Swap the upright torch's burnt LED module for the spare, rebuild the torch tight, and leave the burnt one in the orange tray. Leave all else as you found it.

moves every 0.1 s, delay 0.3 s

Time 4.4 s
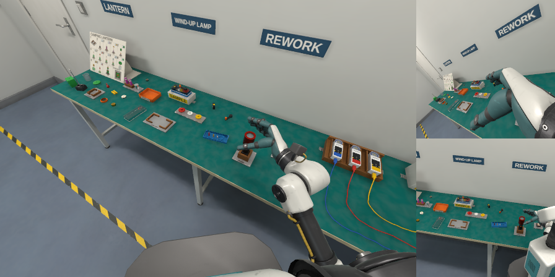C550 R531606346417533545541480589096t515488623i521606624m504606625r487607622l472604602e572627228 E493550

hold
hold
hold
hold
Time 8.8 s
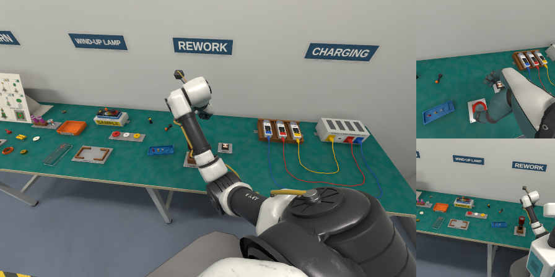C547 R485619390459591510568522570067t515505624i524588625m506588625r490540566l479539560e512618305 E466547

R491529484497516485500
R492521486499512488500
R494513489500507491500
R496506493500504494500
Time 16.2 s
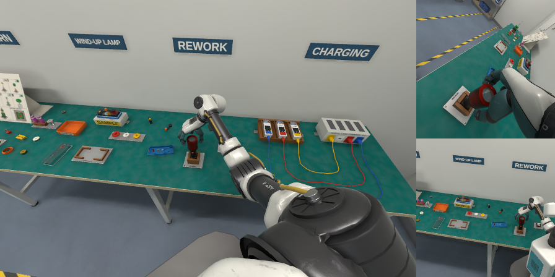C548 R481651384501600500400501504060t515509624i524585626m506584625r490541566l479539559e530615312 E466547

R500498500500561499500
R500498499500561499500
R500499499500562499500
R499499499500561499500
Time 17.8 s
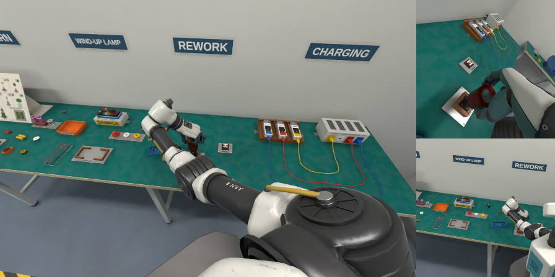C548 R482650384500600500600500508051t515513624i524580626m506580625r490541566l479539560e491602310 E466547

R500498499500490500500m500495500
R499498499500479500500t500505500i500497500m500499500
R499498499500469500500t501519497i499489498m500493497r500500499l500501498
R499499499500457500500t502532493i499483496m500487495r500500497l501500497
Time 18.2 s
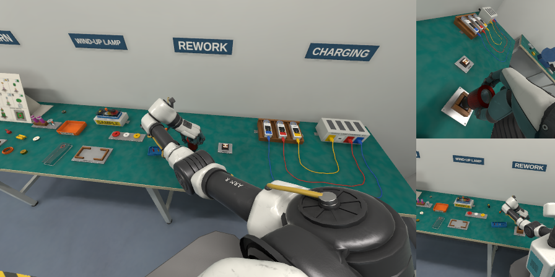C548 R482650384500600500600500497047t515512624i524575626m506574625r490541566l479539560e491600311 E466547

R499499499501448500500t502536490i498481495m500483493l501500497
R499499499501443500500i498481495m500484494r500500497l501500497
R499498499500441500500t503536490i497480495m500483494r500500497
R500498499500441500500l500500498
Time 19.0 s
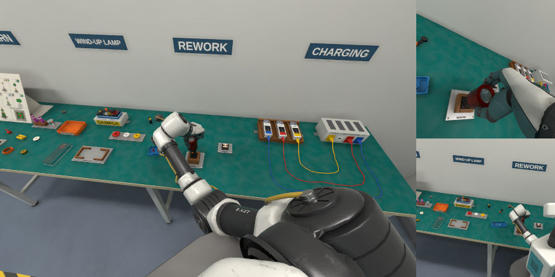C547 R481650384500600500551500586042t515515624i524574625m506572625r490540561l479539555e504623292 E466547

R499499498500441500500
R499499498499441500500r499501499l500501499
R499499497499441500500
R499499497499441500500
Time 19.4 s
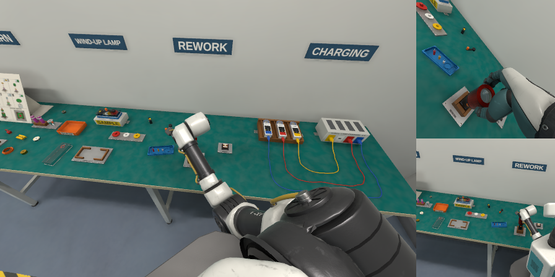C547 R481650384500600500467500594042t515515624i524574625m506572625r491541557l479540552e519627292 E466547

R500499498499441500500r500501499l500501499
R500499498499441500500
R501499498499442500500
R501498498499445500500
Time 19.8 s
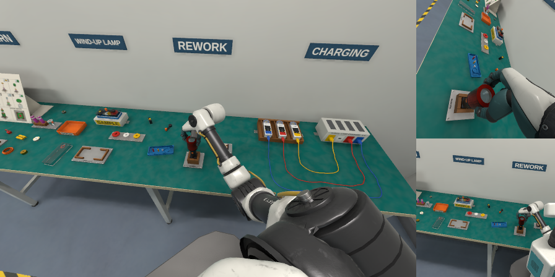C548 R480650384501600501410500543042t515515624i524574625m506572625r490542557l478541552e531622304 E466547

R501499498499451500500
R501499498500456500500t501524495i499487497m500489497
R500499497500463500500t500508499i500495499m500496499
R500498497500471500500t500499500i500501500m500501500
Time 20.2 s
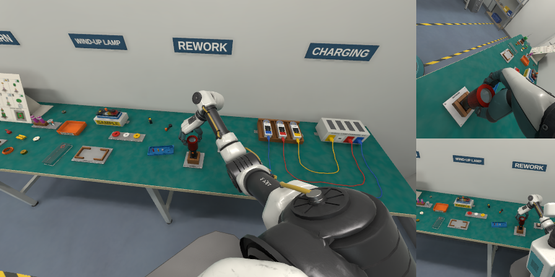C548 R480650384501600501403501477042t515515624i524574625m506572625r490543556l478542551e525609319 E466547

R501498497500482500500t500497500i499503500m500503500
R501498497500492500500t500496500i499505500m500505500
Rt500493500i500510500m500512500r500500503l500498504
R500498498t500496500i500508500m500511500r500499504l500499503
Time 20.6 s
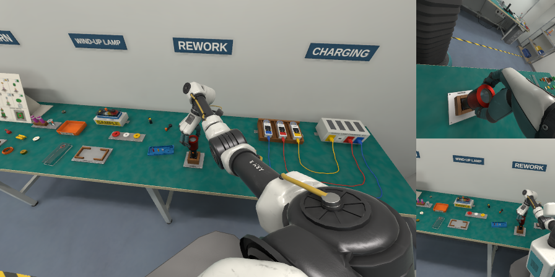C548 R481650383500600500432500426045t515513624i525574625m506573625r490543556l478542551e513593328 E466547

Rt500499500i500504500m500506500r500498507l501498505
Rm500501500r500499504l500500503
Rt500502500m500499500r500501503l500500503
Rr500500502l500500502
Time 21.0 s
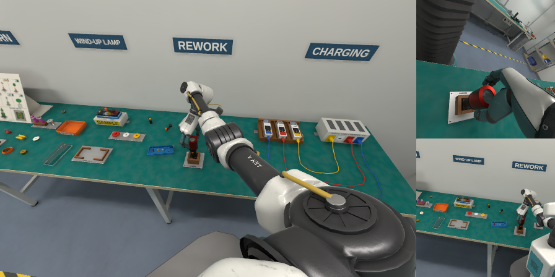C548 R481650383500600500438500422059t515508624i524582625m506582625r490542558l478541553e510590329 E466547

R500498498500502500500r500500502
R500498498500510500500l501500501
R500498498500521500500r500499501l501500501
R501499498501532500500r500499501
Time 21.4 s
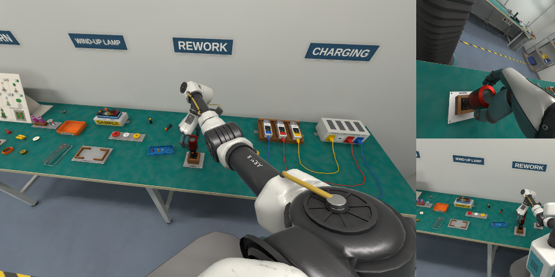C548 R481650383500600500438500422060t515509624i524584625m506585625r490542564l478540557e510590329 E466547

R500498498501539500500r500499501l500499501
R500498498500545500500
R499498499500552500500
R499499499500557500500
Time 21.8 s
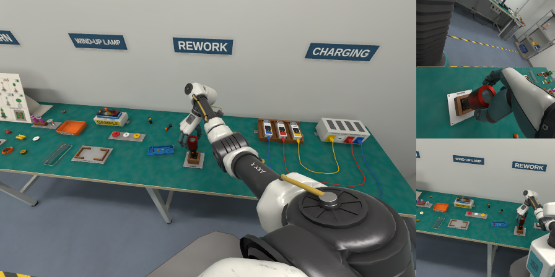C548 R481650383500600500421500439060t515509624i524584625m506585625r490540565l479540559e517600325 E466547

R499498499500559501500
R498498499500560501500
R499498500501560500500
R499499500501560500500
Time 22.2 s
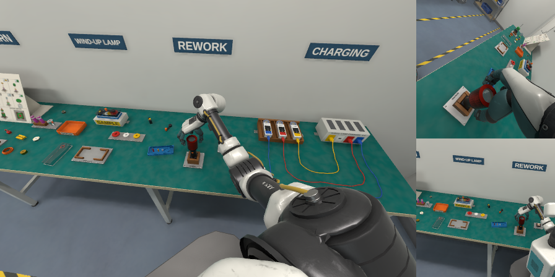C548 R481650384501600500400501492060t515509624i524584625m506585625r490540566l478539559e530615313 E466547

R500498500501560500500
R500499499500560500500
R500499499500560499500
R500499499500561499500
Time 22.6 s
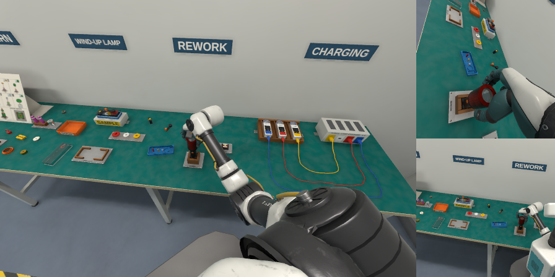C547 R481650384500600500424500565060t515509624i524584625m506585625r490540566l478539559e527625298 E466547

R499499499500560499500
R499499499499561499500
R499499499499560499500
R500498499499560498500
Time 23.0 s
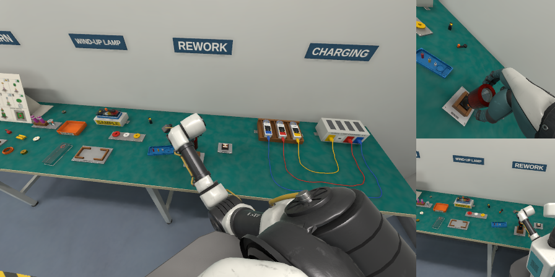C547 R481650384499600500494500600060t515509624i524584625m506585625r490540566l478539559e511626290 E466547

R499498498499560499500
R500497498500557499500t500505500i500495500m500495500
R500496498500549499500
R501497497500537499500t500505500i500495500m500495500
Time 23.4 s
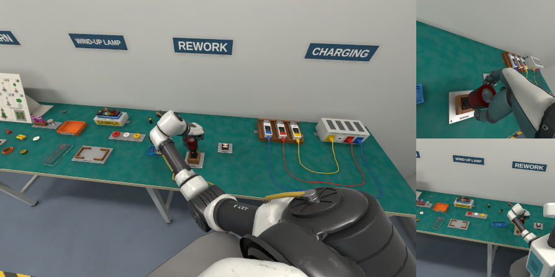C547 R482650384499600500567501574060t515509624i524584625m506585625r490540566l478539559e498617297 E466547

R500497497500523500500t500504500i500495500m500495500
R500498497500511500500t500499500i500495500m500495500
Ri500495500m500495500
R500498499500498500500i499500500m500495500
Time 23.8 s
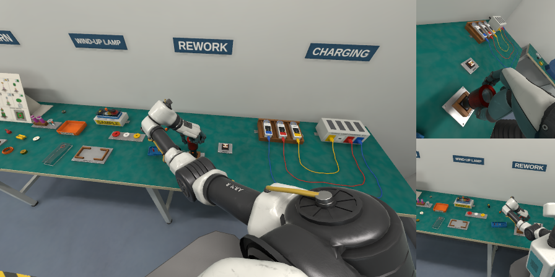C548 R482650384500600500600500507051t515513624i524579625m506580625r490540566l478539559e491602310 E466547

R500498499500492500500i500501500m500495500
R500498499500484500500t500505500i500497500m500499500
R499498499500472500500t501519498i499490499m500494498r500500498l501500498
R499499499500461500500t502532493i499484496m500487495r500500497
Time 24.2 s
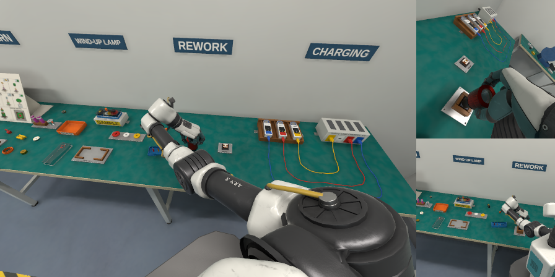C548 R482650384500600500600500497047t515512624i524575626m506574625r490540566l478539559e490600312 E466547

R499499499500451500500t502536490i498482495m500484494r500500497l501500497
R499498499500445500500i498482495m500484494r500500497
R499498499500442500500t502536490i498480495m499482494r500500497l501500497
R499498499500442500500r500500497
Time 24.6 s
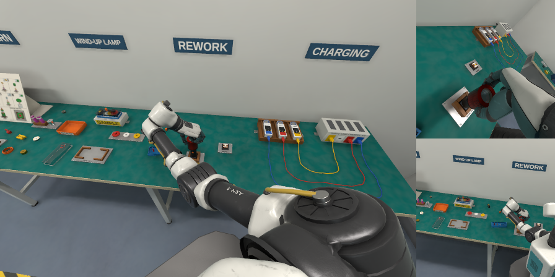C548 R482650384500600500597500523044t516515624i524574626m506573625r490540565l479539558e493609305 E466547

R500498499500441500500r500500497l500500498
R499498499501441500500i497480495r500501497l500500498
R499499499501441501500
R499499498500441501500
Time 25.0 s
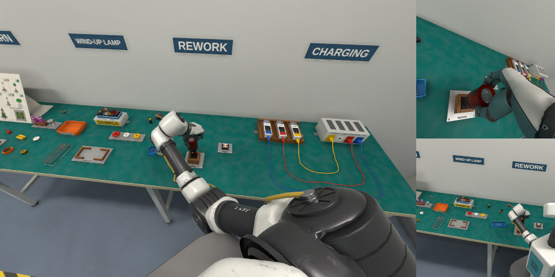C547 R481650384500600499550501587042t515516624i525574625m505572625r490540560l480539555e502621293 E466547

R499498498500441500500t503536489r499501499l500501499
R499498498500441500500
R499499498500442500500
R499499498499441500500r500501499l500501499
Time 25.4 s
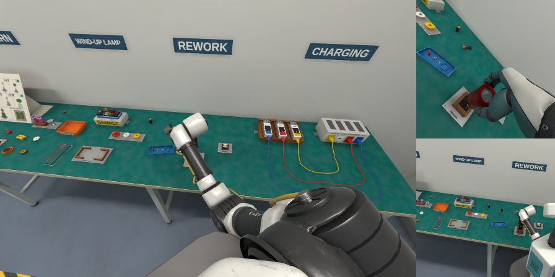C547 R481650385500600500484500599042t515516624i524574625m505572625r491540558l479539553e517627292 E466547

R499498498499441500500
R500498498499441500500
R500498498499442500500t502536489r500501499l500501499
R500498498499443500500
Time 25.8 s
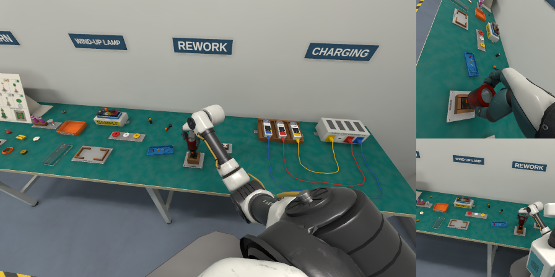C547 R480650384501600501414500550042t515516624i524574625m505572625r490541557l479540552e531623303 E466547

R500498498500448500500
R501498498500454500500t502534491i498481495
R501498497500460500500t501517497i499491498m501492497
R501498497500467500500t500499500i500501500m500500501
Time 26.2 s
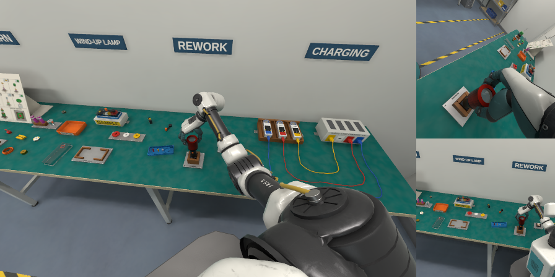C548 R480650384501600500401501485042t515516624i524574625m505572625r490542556l478542551e526610318 E466547

R500498497500477500500t500498500i500503500m500502500
Rt500497500i500504500m499504500
Rt500492499i500510500m500511499r500498502l500498502
Rt500493500i500508500m501511500r500499503l501498505
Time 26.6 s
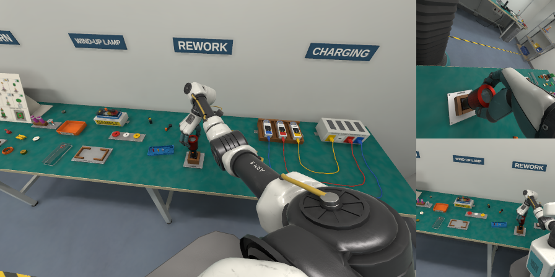C548 R481650384500600500430500428044t515514624i524574625m505573625r490543556l478542550e513594327 E466547

Rt500497500m501506500r500499507l500499504
Rt500501500r500499506l500500502
Rt500503500r500500504l501499504
R500498498500506500500r500500502l501499504
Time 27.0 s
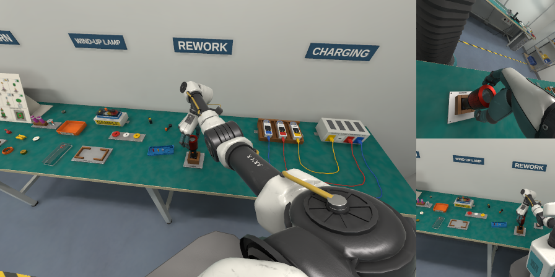C548 R481650383500600500437500422061t515507624i524584625m505583625r490541558l478540553e510589329 E466547

R500498498500516500500r500500502
R501499498500527500500r500500502l500500502
R500499498501536500500r500500502
R500498498500541500500
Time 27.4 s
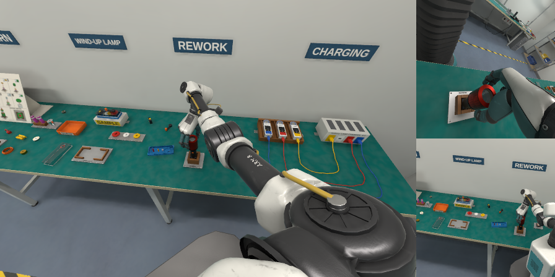C548 R481650384500600500436500423061t515509624i524585625m506585625r490541564l479539558e511590329 E466547

R499498498500548500500
R499498499500554500500
R499499498501558501500
R499498499501560501500
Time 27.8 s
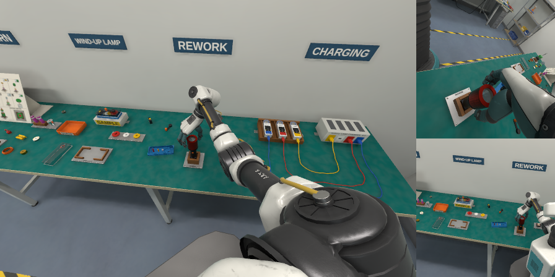C548 R481650384501600500410501457060t515509624i524585625m506585625r490541566l479539560e522606321 E466547

R499498499500560501500
R499498500500561500500
R500499500500561500500
R499499499500560499500
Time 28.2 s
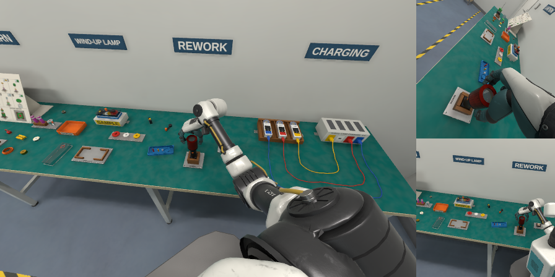C548 R481650384501600500402500520060t515509624i524585625m506585625r490541566l479539560e532620307 E466547

R500499499500559499500
R500499499500560499500
R500499499500560499500
R499498499500561498500
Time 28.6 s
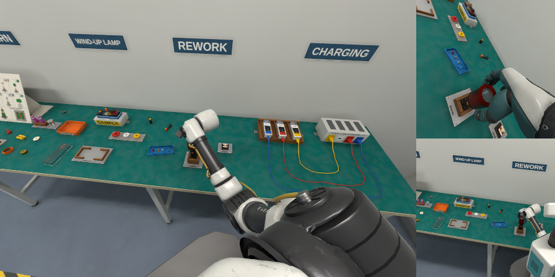C547 R481650384499600500447500585060t515509624i524585625m506585625r490541566l479539560e522627294 E466547

R499498499500560498500
R499498499500560499500
R499498498499561499500
R500498498499560499500t500504500i500496500m501496500
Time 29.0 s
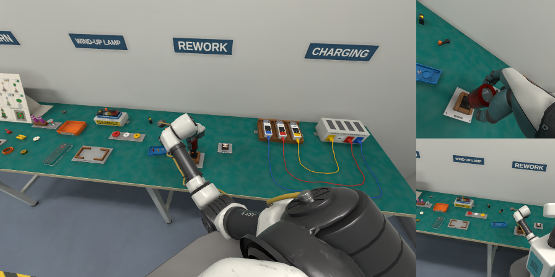C547 R481650384498600500524501597060t515509624i524585625m506585625r490541566l479539560e506624291 E466547

R500497498500553499500t500505500i500495500m501495500
R501497498500544499500t500505500i500495500m500495500
R501497497500530500500t500504500i500495500m500495500
R500497498500517500500t500504500i500495500m500495500
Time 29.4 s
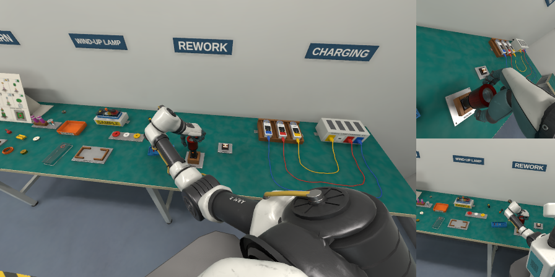C547 R481650384499600500586501550060t515509624i524585625m506584625r490541566l479539560e494611302 E466547

R500498498500506500500t500499500i500495500m500495500
R500498499500501500500i499500500m500495500
R500498499500495500500t501504500i499498500m500499500
R499498499500489500500t502519498i499492499m500494498r500500498l500500498
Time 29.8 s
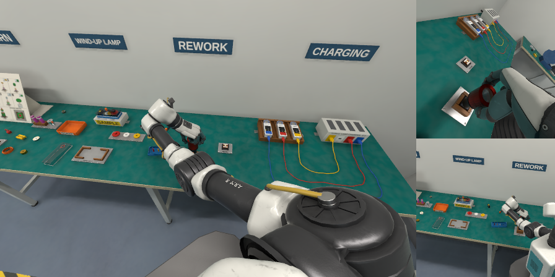C548 R482650384500600500600500499047t515515624i524577625m506577625r490541566l479539560e491600311 E466547

R499498498500478500500t503532493i499485497m499488496r500500497l501500497
R500498499500467500500t503536490i498482496m499484494
R500498499500456500500t502535490r500500497l501501497
R500498499500448500500t502536489i498480495m500482494r500500497
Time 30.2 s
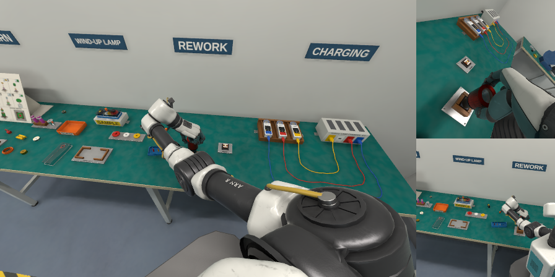C548 R482650384500600500600500503045t515515624i523576625m506574625r490541566l479539559e491601311 E466547

R499498499501443500500r500500497l500500498
R499498499501442500500r500500497l500500498
R499498499500441500500
R499498499500442500500r500501497l500501498
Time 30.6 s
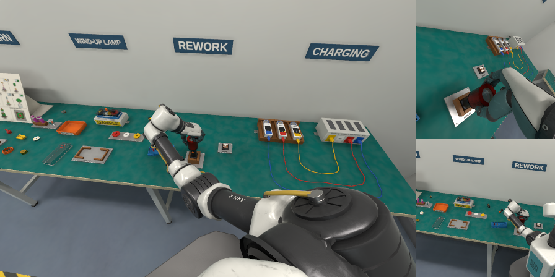C548 R482650384500600499589500546042t515517624i523575625m505574625r490541562l479540556e496614299 E466547

R499498499500441500500
R499498499500442500500
R499498498500441500500t502536489r499501499l500501499
R499498498500442500500
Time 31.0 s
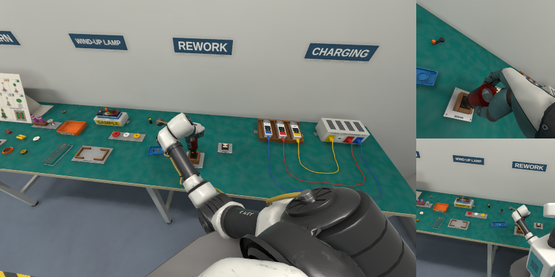C547 R481650384500600499522501598042t515517624i524575625m506574625r490541559l479540553e507624291 E466547

R499498498500441500500
R499498498500441500500r500501499l500501499
R499498498499441500500
R500498498499442500500
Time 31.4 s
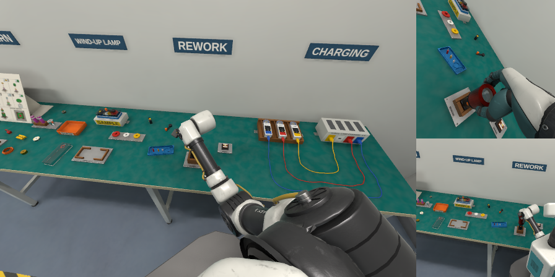C547 R481650384501600500447500585042t515517624i524575625m506574625r490542557l478541552e523626295 E466547

R500498498499442500500
R500498498499442501500
R500498498499446501500
R500498497500451500500
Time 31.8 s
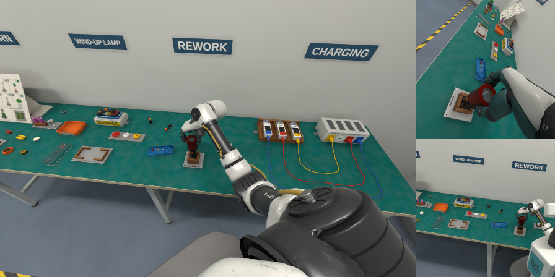C548 R480650384501600501405501532042t514517624i524575625m506574625r490543556l478542551e531618309 E466547

R499498497500457500500t501526494i498486497m500487496
R500498497500464500500t500508499i499496499m500496499
R500498497500472500500t500499500i500501500m500501500
R500498497500483500500t500497500i500504500m500504500
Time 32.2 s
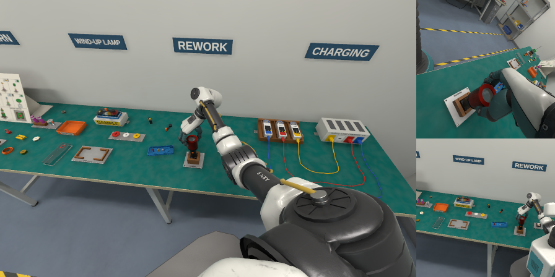C548 R481650384500600500412500453042t514517624i524575625m506574625r490543556l478542551e521604322 E466547

Rt500495500i500505500m500505500
Rt500492499i500509500m500510500r500498503l500499501
Ri500506500m501507500r500498506l500498503
Rt501498500i500503500r500499504l500499505
